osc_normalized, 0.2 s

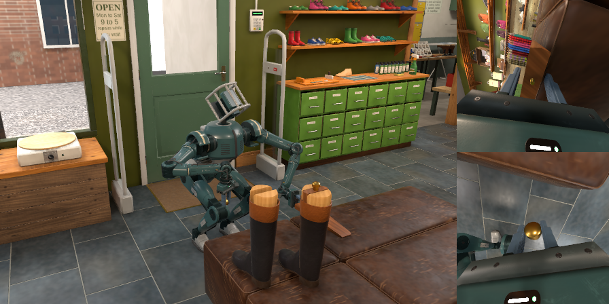R 385 -249 568, 1 0 -100, 26 -96 0, 31. L 527 226 461, 98 -19 -3, -3 0 -100, 49. Base. Camera 1923 -1402 1557, -75 57 -34, 61 80 0

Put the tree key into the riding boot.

[0.000, 0.000, 0.000, 0.000, 0.000, 0.000, 0.48, 0.040, -0.008, -0.004, 0.000, 0.000, 0.000, 0.11, 0.000, 0.000, 0.000]
